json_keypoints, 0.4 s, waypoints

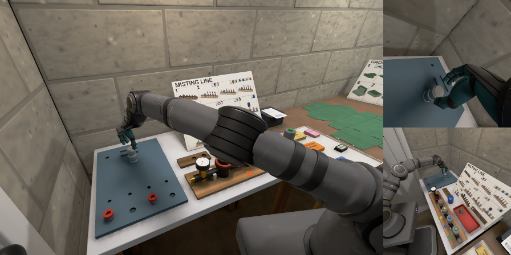R 473 503 913, 0 0 -100, 72 69 0, 42, tips 13 12 104, 20 66 105, 6 67 105. Camera -81 320 1283, 86 -8 -50, -11 -99 -3
{"arm": {"points": [472.8, 502.4, 1033.4, 450.8, 481.4, 913.3, 495.4, 524.4, 913.6], "thumb": [12.7, 11.9, 104.5], "index": [20.0, 66.4, 105.4], "middle": [5.6, 66.5, 105.1]}}

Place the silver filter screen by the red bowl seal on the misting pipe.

{"arm": {"points": [472.2, 502.6, 1006.9, 450.1, 481.4, 886.8, 495.0, 524.8, 887.1], "thumb": [12.9, 11.3, 104.5], "index": [20.0, 66.4, 105.3], "middle": [5.5, 66.4, 105.0]}}
